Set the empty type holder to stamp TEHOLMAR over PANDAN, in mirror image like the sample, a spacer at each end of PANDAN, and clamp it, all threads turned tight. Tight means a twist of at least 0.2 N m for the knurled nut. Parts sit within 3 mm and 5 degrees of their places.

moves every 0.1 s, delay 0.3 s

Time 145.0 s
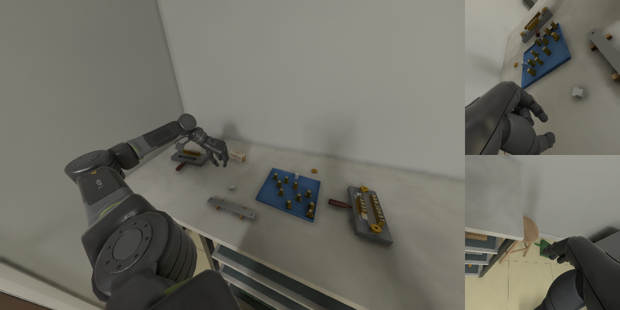C535 R613567189500600500583500556096t515488623i521606624m504606625r487607622l472604602e579570118 L481607384514597517407507537010t515471624i516436625m506457574r490460566l478461559e406564328 E556532

L508505476518533486500e493517487
L508510477516532485500
L508515481513528486500
L507517485510522488500
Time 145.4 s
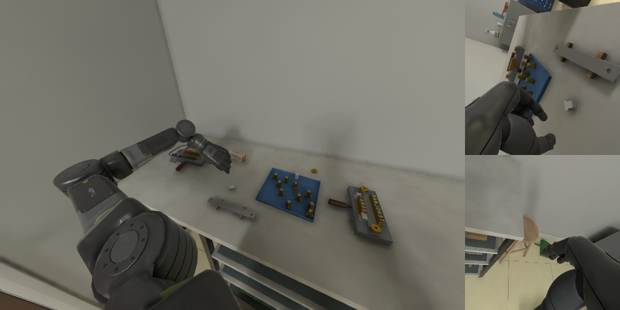C535 R613567189500600500583500556096t515488623i521606624m504606625r487607622l472604602e579570118 L485608374539586532433503574011t515472624i516435625m506457574r490460566l478461560e402569323 E556532

L504514491506515491500
L502509495502508495500
hold
L501501500500501500500
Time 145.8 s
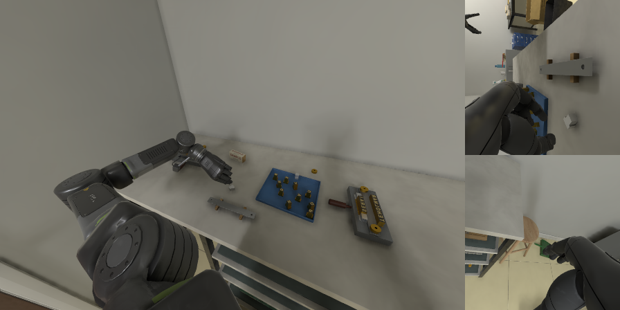C535 R613568189500600500583500556096t515488623i521606624m504606625r487607622l472604602e579570118 L488613368562573528459500591011t515472624i516435625m506457574r490460566l478461560e402574321 E556532

hold
hold
hold
hold
hold
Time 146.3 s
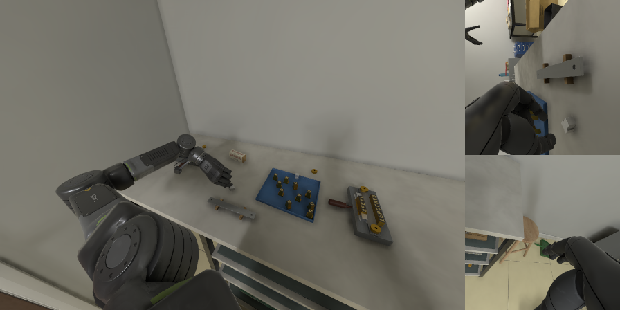C535 R613568189500600500583500556096t515488623i521606624m504606625r487607622l472604602e579570118 L488614367564572526462500593011t515472624i516435625m506457574r490460566l478461560e402574321 E556532

hold
L500500500
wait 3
L501504501
L501508501
L502511501500499500500
L502511500
L501512500
L500512500
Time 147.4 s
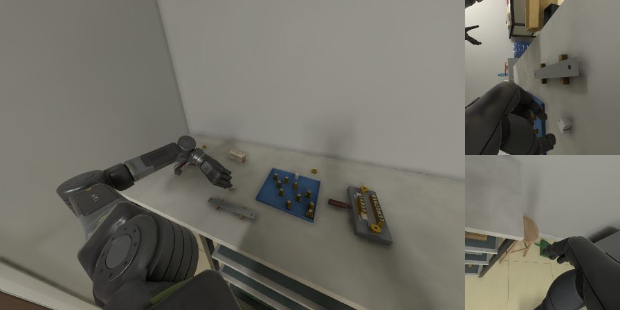C535 R613568189500600500583500556096t515488623i521606624m504606625r487607622l472604602e580570118 L488617367564572526462500592011t515472624i516435625m506457574r490460566l478461560e402574321 E556532

L501509501
L501506500
hold
hold
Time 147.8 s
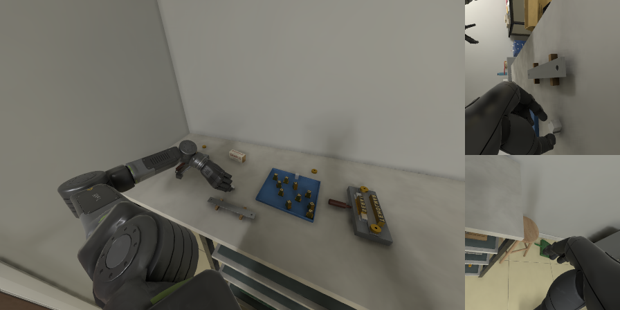C535 R613568189500600500583500556096t515488623i521606624m504606625r487607622l472604602e580570118 L488622367564572527462500592011t515472624i516435625m506457574r490460566l478461560e402574322 E556532

hold
L501500501
L501502501
L501504501
L501504500
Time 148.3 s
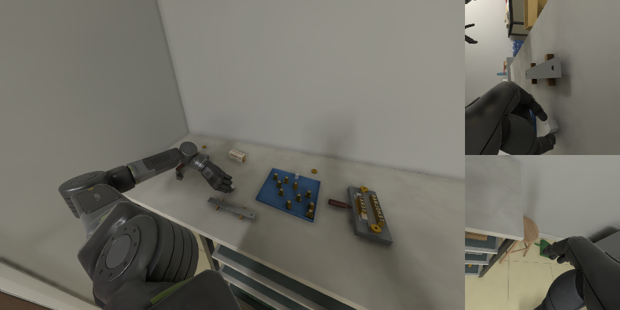C535 R613568189500600500583500556096t515488623i521606624m504606625r487607622l472604602e579570118 L488622367564572527461500592011t515472624i516435625m506457574r490460566l478461560e402574322 E556532

L501504500
hold
hold
hold
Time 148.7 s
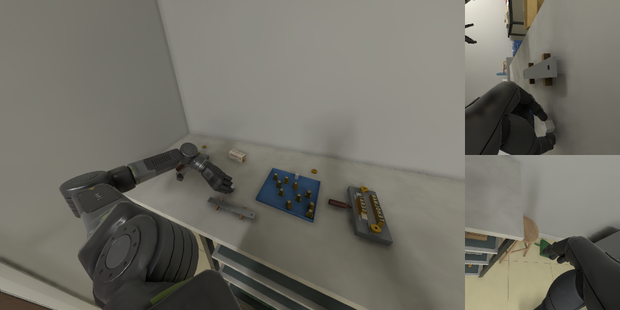C535 R613568189500600500583500556096t515488623i521606624m504606625r487607622l472604602e579570118 L488624367564572527462500592011t515472624i516435625m506457574r490460566l478461560e402574322 E556532

Lt500495500i500504500
Lt500494500i500505500
Li500505500
Lt500495500i500506500
Lt500499500i500502500
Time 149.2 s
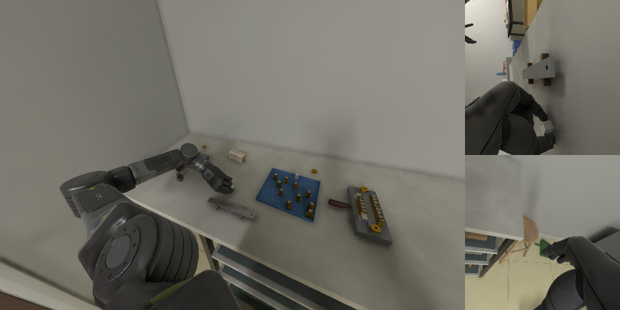C535 R613568189500600500583500556096t515488623i521606624m504606625r487607622l472604602e580570118 L488624367564572527461500592006t515468625i516438626m506457574r490460566l478461560e402574322 E556532

Lt500495498i501506498
Lt501489496i502510496m500500497r500500497l501500497
Lt501485495i502514495
Li502513495m500500497r500500497
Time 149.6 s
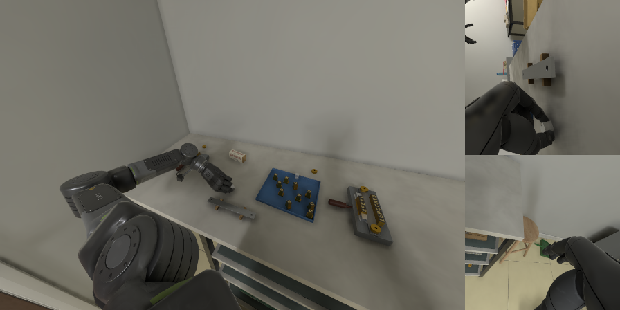C535 R613568189500600500583500556096t515488623i521606624m504606625r487607622l472604602e580570118 L488624367564572527462500592003t515467625i516441626m506457574r490460566l478461560e402574322 E556532

L501498500m500500497r500500497l501499498
L501495500m500500497l501499498
L501492500t502486495m500500497r500500497l500500498
L501489500m500500497r500499497l500500498
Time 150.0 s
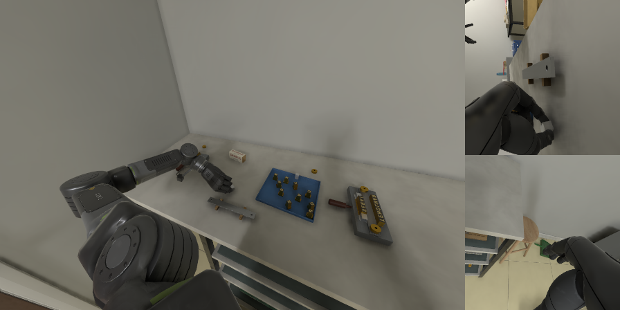C535 R613568189500600500583500556096t515488623i521606624m504606625r487607622l472604602e580570118 L488624367564572527461500592002t515466624i516442625m506456571r490460562l479461556e402574322 E556532

L501488500
L501484500m500500497r500499497l500499498
L501477500
L500472500499499501500m500500497r500499498l500499498
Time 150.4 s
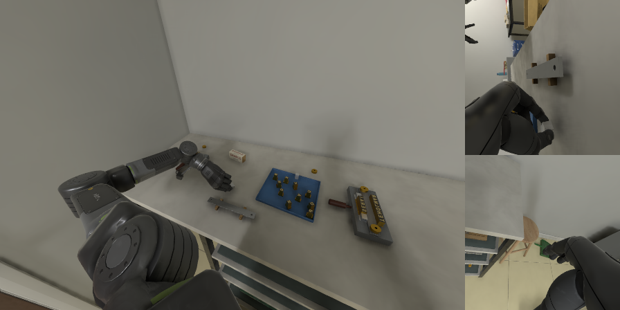C535 R613568189500600500583500556096t515488623i521606624m504606625r487607622l472604602e579570118 L488620367564572527461500592002t515465624i516442625m506456567r490459559l479460554e402574321 E556532

L499474500498497504500
L496480499496494509500e499496500
L493488497493490515500m500499499r499499499l500499499
L489494496490486519500
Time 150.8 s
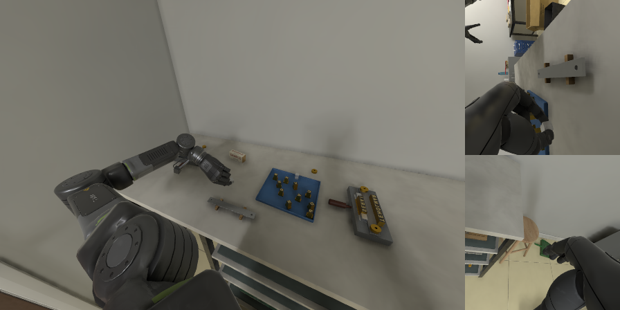C535 R613568189500600500583500556096t515488623i521606624m504606625r487607622l472604602e580570118 L488611367562573527460500592002t515465624i516441625m506456564r490458556l478459551e401573321 E556532

L487497496486483522500
L486498497484481523500
L486498497482481522500
L485498498481481521500
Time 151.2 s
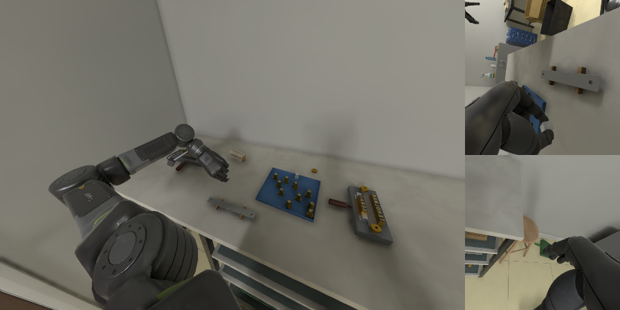C535 R613567189500600500583500556096t515488623i521606624m504606625r487607622l472604602e579570118 L482608366538589525445500583002t515465624i516441625m506455563r489457556l478458551e401568322 E556532

L485499498479481520500
L484499498478481518500
L484500498477481517500
L483500499476481516500e508498510
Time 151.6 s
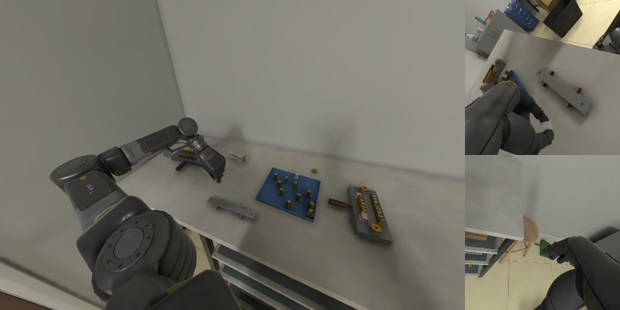C535 R613567189500600500583500556096t515488623i521606624m504606625r487607622l472604602e579570118 L475608364506600506425500566002t515465624i516441625m506455563r489457556l478458551e403563326 E556532

L483500499475481514500
L483502500474481512500
L482505499474482511500
L482509499474482509500
